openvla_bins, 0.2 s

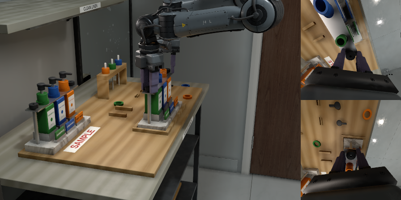R 64 -120 1533, 0 94 34, 100 0 -1, 35. L -3 -41 1321, 1 94 34, 61 27 -74, 35. Base. Camera 580, 0 -94 -34

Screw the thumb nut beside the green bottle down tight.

128 128 128 128 45 99 95 128 128 128 129 46 97 95 128 128 128
